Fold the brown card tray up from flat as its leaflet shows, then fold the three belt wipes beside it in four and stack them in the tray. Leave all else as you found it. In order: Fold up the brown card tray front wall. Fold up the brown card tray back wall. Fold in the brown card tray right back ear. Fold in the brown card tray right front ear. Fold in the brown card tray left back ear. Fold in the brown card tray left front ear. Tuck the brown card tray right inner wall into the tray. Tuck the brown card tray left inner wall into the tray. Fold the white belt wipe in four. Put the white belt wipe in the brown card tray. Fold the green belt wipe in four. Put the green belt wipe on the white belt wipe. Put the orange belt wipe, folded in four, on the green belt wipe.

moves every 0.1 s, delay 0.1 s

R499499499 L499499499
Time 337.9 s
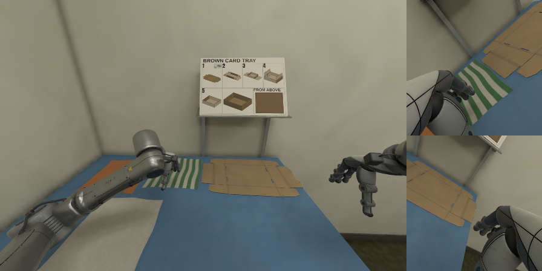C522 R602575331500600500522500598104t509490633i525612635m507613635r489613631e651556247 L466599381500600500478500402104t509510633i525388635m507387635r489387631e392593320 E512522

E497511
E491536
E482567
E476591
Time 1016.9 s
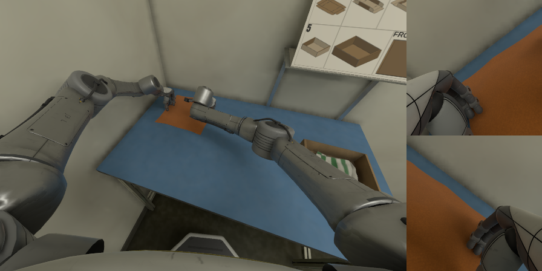C550 R506647418501600503534497594043t511505634i525566635m507564636r489562632e553588321 L451647438501600503466503406038t512490634i525436636m506434636r489442632e419560338 E505550

R502503501i500496500m500499499r500494500 L502503500500500500500i500508499m500506500r500506500
R502503501i500495500r500494500 Li499508499m500506500
R503503502501500499500i500495500r500494500 L502503500i499506500m500506500
R503503502i500495500 L502503500i500505499m500501499
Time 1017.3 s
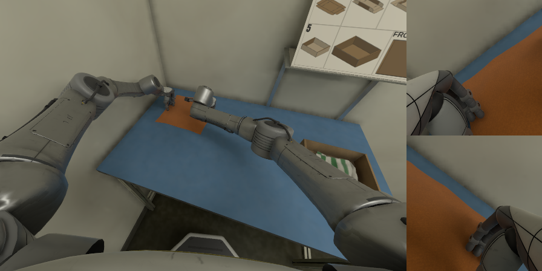C550 R507647418501600503534497594041t511504634i525560636m507563635r489554632e552587321 L451647439501600503466503406031t512490634i525445636m506440636r489448632e420561338 E505550

R503503502i500495500 L502503499t502484499i499504498m500503498
R503503502502500500500i500494499 L502503500501500500500t503468495i497511495m500507496
R503503502i500494499 L502503501t505455489i496516492m500511495
R503503502t502510500i500497499r500503500 Lt505455486i496518491m499511495
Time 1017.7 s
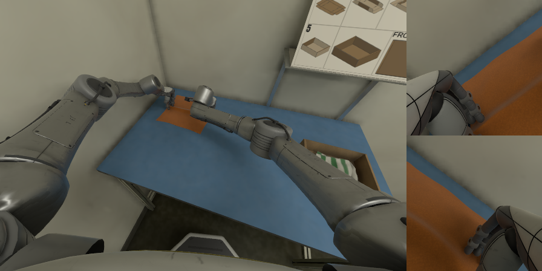C549 R507647419501600503533496594038t511504634i525554635m507563635r489552632e551587322 L451647440501600503466504406002t516469632i522454632m506447632r489448632e421563338 E505550

Rt503526498i498494497m499496498r500502500 Lt503469488i496515492m499509497
Rt504541494i496487494m499492497 Lt503468487m500507499
Rt501509500i501500501m500499501r500498500 Lt503467487m500506500
Rm500499502 Lt504466486m499506498
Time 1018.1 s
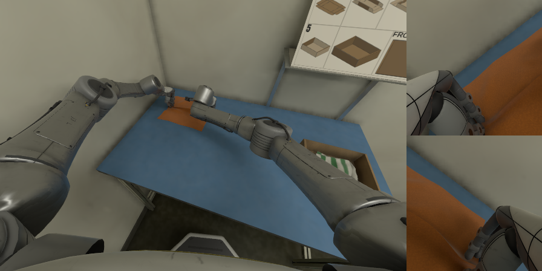C550 R507647420501600504533496594008t515528632i521546632m506558633r489553632e551587322 L451647440501600504466504406000t516467632i523454633m507453632r489448632e421563338 E505550

Rm500499502 Lt504465486
Rm500496500 Lt504465485
Rm500495500 Lt504465485
Rm500495500 Lt504465485
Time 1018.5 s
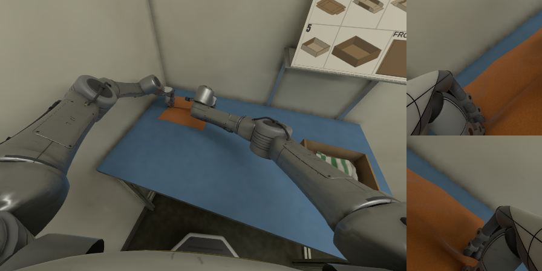C550 R507647420501600505534495594013t514524633i525551635m506556635r489552632e551587321 L451647440501600504466504406000t516466633i524454633m507453632r489448632e421562338 E505550

Rm500495500 Lt504465485
Rt501515498i498494497m500497498 Lt504465485
Rt503532493i495486494m499493496 Lt504465485
Rt505545485i494482490m499490493 Lt504465485
Rt504536485i495486492m499491495 Lt504465485
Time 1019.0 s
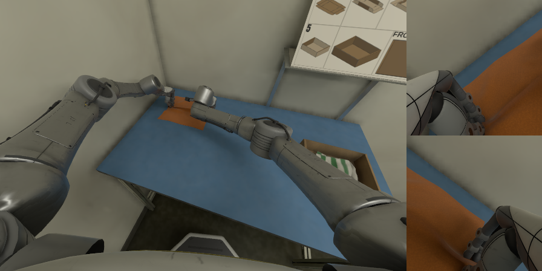C550 R507647420501600504533495594000t516532633i525545632m506550633r489552632e551587322 L451647440501600504466504406000t516466633i524454633m507453632r489448632e421563338 E505550

Rt504535485i494486492m500492496 Lt504465485
Rt504534485m500492497 Lt504465485
Rt504534485i495484491 Lt504465485
R501500500t504535485 L501500499t504465485
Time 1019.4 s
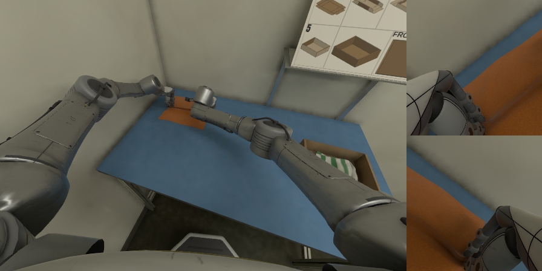C550 R507647420501600504533495594000t516535633i524547633m506548633r489551631e551587322 L451647440501600504466504406000t516466633i524454633m507453632r489448632e421563338 E505550

R501494499t504536484e501494503 L501494499t504465485
R501485498t504536484 L501486498t504465485
R501475496500500500500t504536484 L501476497500500500500t504465484
R501470493t504535484 L502469494t504465484
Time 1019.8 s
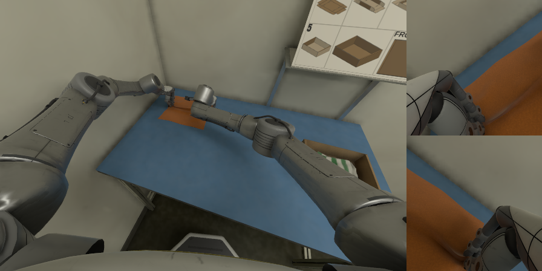C550 R507643419502600504534495594000t516536633i524548634m508548633r489551632e555585321 L451644439501600504466504406000t516465633i524453633m507453633r489448632e419556337 E505550

R500470491499500500500t504535483i494482490 L502468491t504465484
R501471490498500501500t504535483 L501470490499500501500t504465484
R501472489t504536483 L501472489498500501500t504465484
R502474488498500500500t504535483 L501473488t504465484
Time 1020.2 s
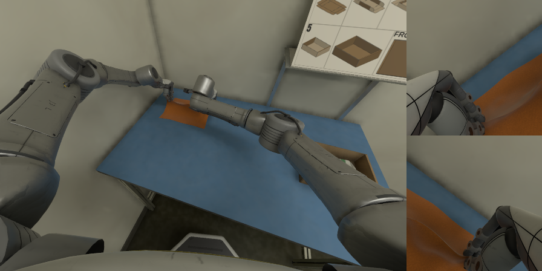C550 R507631416501600503534497594000t516536633i525548634m508548634r489551632e560582323 L452631437501600503466503406000t516465633i524453633m507453633r489448632e415541337 E505550

R501475485498500500500t504535483 L502473485498500500500t504465484
R502475483t504535483e511492503 L502474483498500501500t504465484
R503477481498500501500t504535483e512492503 L503476481498500501500t504465484
R504479480497500501500t504535483 L504478479497501501500t504465484
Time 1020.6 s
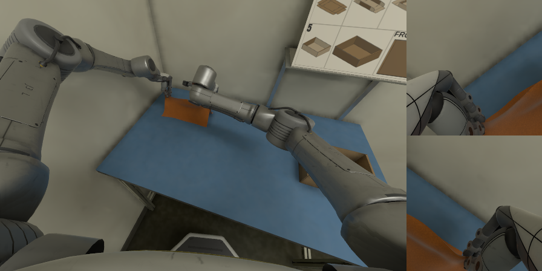C550 R508620409500600502534498594000t516536633i525548634m508548634r489551632e567579324 L452620430500600501467501406000t516465633i524453633m507453633r489448632e413527335 E505550

R505481478497500501500t504535483 L505480478t504465484
R506484476497500500500t504535483 L505483476497500501500t504465484
R506486475497500500500t504535483 L506485475497500501500t504465484
R507486474497500501500t504535483 L507486474497500501500t504465484
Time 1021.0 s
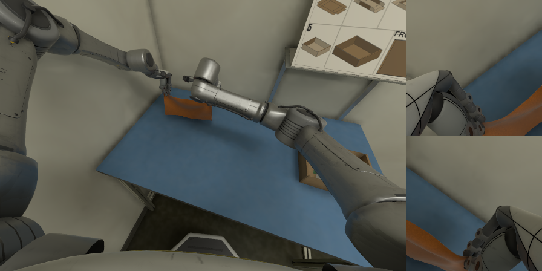C550 R509613400499600499534502594000t516536633i525548634m508548634r489551632e573579323 L454613421499600498466498406000t516465633i524453633m507453633r489448632e412514331 E505550

R507487474496500501500t504535483 L508487474497500501500t504465484
R507489476t504535483 L507488477497500501500t504465484
R505492481497500500500t504535483 L505490482t504465484
R503494488t504535483 L503493488498501500500t504465484
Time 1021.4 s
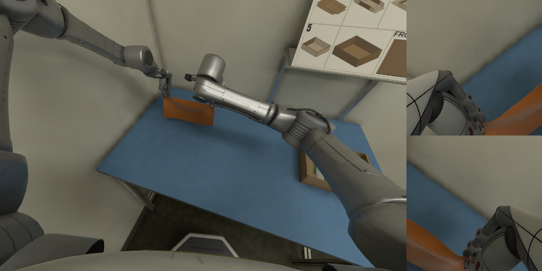C550 R512607390498600495534505594000t516536633i525548634m508548634r489551632e577581322 L456608411498600495466494406000t516465633i524453633m507453633r489448632e413504328 E505550

Rt504535483 Lt504465484
R501500498t504535483 Lt504465484
Rt504535483 Lt504465484
Rt504535483 Lt504465484
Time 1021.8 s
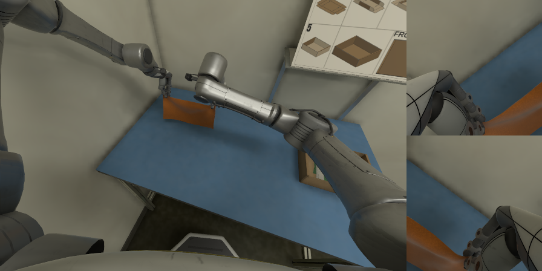C550 R512607388498600494534506594000t516536633i525548634m508548634r489551632e578581322 L456607409498600493466493406000t516465633i524453633m507453633r489448632e413503328 E505550

Rt504535483 Lt504465484
Rt504535483 Lt504465484
Rt504535483 Lt504465484
Rt504535483 Lt504465484
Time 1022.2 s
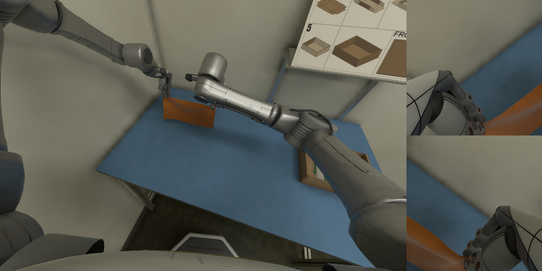C550 R512607388498600494534507594000t516536633i525548634m508548634r489551632e578581322 L456607409498600493465493406000t516465633i524453633m507452633r489448632e413503328 E505550

Rt504535483 Lt504465484
Rt504535483 Lt504465484
Rt504535483 Lt504465484 B498495491
Rt504535483 Lt504465484 B495484474
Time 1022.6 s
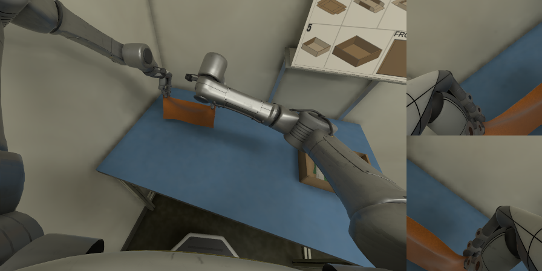C550 R512607388498600494534507594000t516536633i525548634m508548634r489551632e579581321 L456607409498600493466493406000t516465633i524453633m507452633r489448632e414503328 E505550

Rt504535483 Lt504465484 B491473457
Rt504535483 Lt504465484 B488466446
R506498497t504535483 Lt504465484 B487463440
Rt504535483 Lt504465484 B487464442
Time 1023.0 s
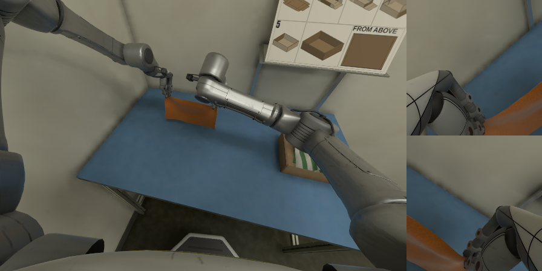C550 R513607388498600494534507594000t516536633i525548634m508548634r489551632e583581318 L457607409498600493465493406000t516465633i524453633m507452633r489448632e418503328 E505550

Rt504535483 Lt504466484 B489470452
Rt504535483 Lt504466484 B493481468
Rt504535483 Lt504466484
Rt504535483 Lt504466484
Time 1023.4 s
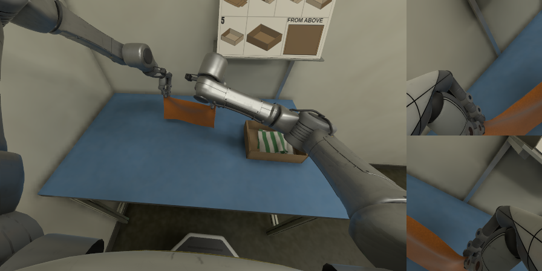C550 R511606388497600494533507594000t516536633i525548634m508548634r489551632e575581323 L456606409497600493466493406000t516465633i524453633m507452633r489448632e411503328 E505550

Rt504535483 Lt504466484
Rt504535483 Lt504466484
Rt504535483 Lt504466484
Rt504535483 Lt504466484
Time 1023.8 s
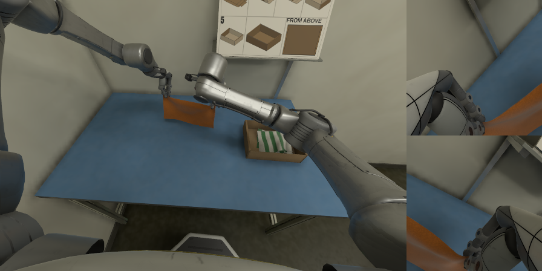C550 R512607388498600494534507594000t516536633i525548634m508548634r489551632e578580322 L457607409498600493466493406000t516465633i524453633m507452633r489448632e413503327 E505550

Rt504535483 Lt504466484
Rt504535483 Lt504466484
Rt504535483 Lt504466484
Rt504535483 Lt504466484
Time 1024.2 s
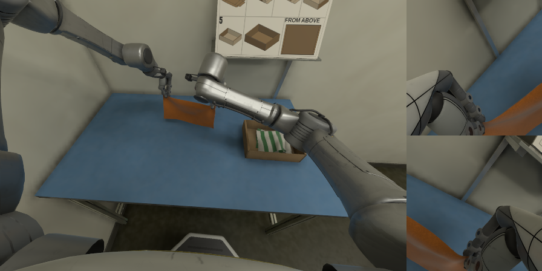C550 R512607388498600494534507594000t516536633i525548634m508548634r489551632e578581322 L456607409498600493466493406000t516465633i524453633m507452633r489448632e413503328 E505550

Rt504535483 Lt504466484
Rt504535483 Lt504466484
Rt504535483 Lt504466484
Rt504535483 Lt504466484
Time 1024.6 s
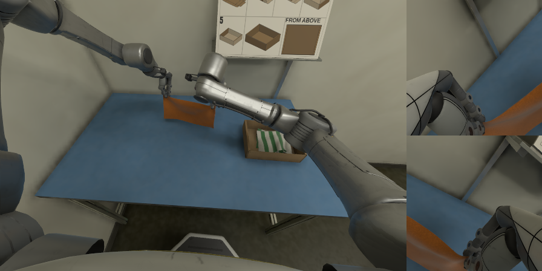C550 R512607388498600494534507594000t516536633i525548634m508548634r489551632e578581322 L456607409498600493466493406000t516465633i524453633m507452633r489448632e413503328 E505550

Rt504535483 Lt504466484
Rt504535483 Lt504466484
Rt504535483 Lt504466484
Rt504535483 Lt504466484
Rt504535483 Lt504466484
R501499497t504535483 L501499497t504466484
R501499489500501501500t504535483 L502499490500502499500t504466484
R500499479500503501500t504535483 L502498481499505499500t504466484
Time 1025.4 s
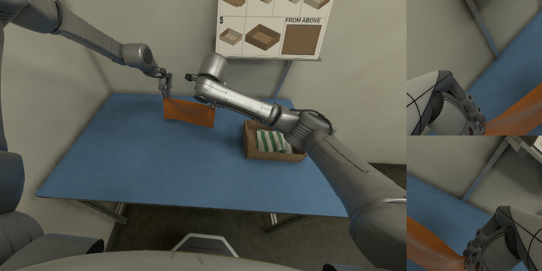C550 R512607387498600494534507594000t516536633i525548634m508548634r489551632e578581321 L457607408498600493465493407000t516465633i524453633m507452633r489448632e412503327 E505550

R500499468499503500500t504535483e509499498 L502498473498507498500t504466484
R499498462499503500500t504535483e515488501 L502498467498508497500t504466484
R498498460499503500500t504535483e516485502 L501499465498508497500t504466484
R497499460498503500500t504535483e513483503 L500499466498508497500t504466484
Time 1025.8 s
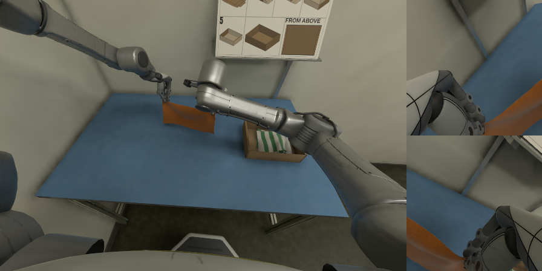C550 R511607374497600494538507592000t516536633i525548634m508548634r489551632e584579321 L457607397501600491455493411000t516465633i524453633m507452633r489448632e403502322 E505550

R497500461498503500500t504535483e511480504 L499499466497507498500t504466484
R496499462498502500500t504535483e508479505 L498500466497505498500t504466484
R496500462498502500500t504535483e506479505 L498500466497504499500t504466484
R495500464498502501500t504535483e501477506 L497500467498504499500t504466484
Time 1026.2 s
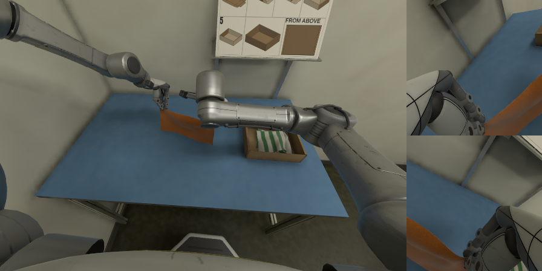C550 R509607357496600493541508591000t516536633i525548634m508548634r489551632e587571323 L456607382503599488447491415000t516465633i524453633m507452633r489448632e395500317 E505550

R495500468t504535483e500480505 L497500471498504500500t504466484
R496500473498501500500t504535483e497482505 L497501475t504466484
R497500479t504535483e497486504 L497501481499501500500t504466484
R498500485499501500500t504535483e497491503 L498501486499501500500t504466484
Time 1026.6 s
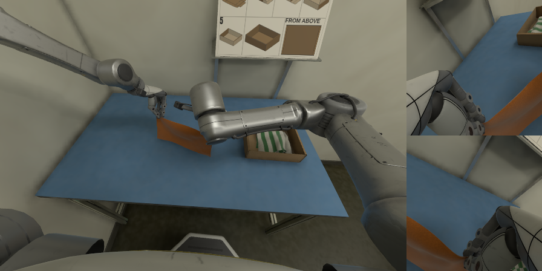C550 R507607345495600492543510590000t516536633i525548634m508548634r489551632e587564325 L455608371503599486444490418000t516465633i524453633m507452633r489448632e391497313 E505550

R499500491t504535484e498496501 Lt504466484
R501499497t504535484e501498500 Lt504466484
R503501504t504535483e503495500 L504501503500500500500t504466484
R505504509t504535483i494482490e506491500 L506504508501500499500t504466484
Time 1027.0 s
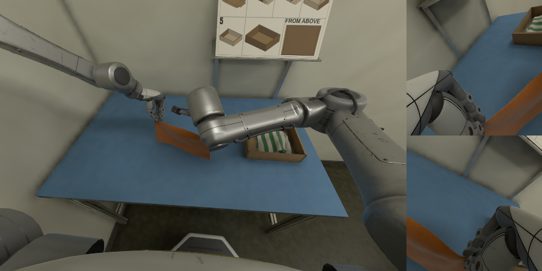C550 R507608342495599491543510590000t516537633i525548634m508548634r489551632e587562325 L454608369503599486443490418000t516465633i524453633m507452633r489448632e391498313 E505550

R508507513501500499500t504535484e509485500 L508507514t504466484
R509509516t504535484e509482500 L509509517t504466484
R510510518t504535484e508480500 L510510517501500500500t504466484
R510511517t504535484e509484499 L510510516t504466484
